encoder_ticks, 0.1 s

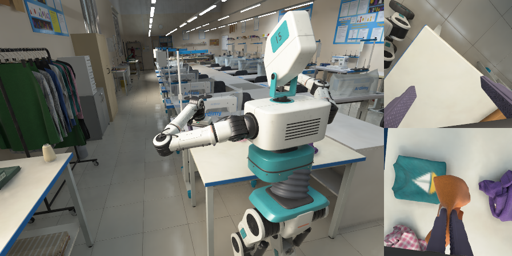R joints 103 45 -90 45 -90 100 95, 582 -467 272, 5 0 -100, -100 8 -5, 7. L joints 51 68 -35 130 -91 98 -172, 379 259 209, 17 -19 -97, 73 68 0, 128. Torso joints 354. Base. Camera -668 648 743, 89 -27 -37, -31 -95 -5
3221,2563,1028,2565,1019,3189,3125,7,2631,2819,1653,3522,1013,3163,86,128,354,0,0,2048

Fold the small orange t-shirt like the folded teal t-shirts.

3222,2561,1028,2563,1019,3191,3124,5,2631,2819,1653,3522,1013,3163,86,128,354,0,0,2048
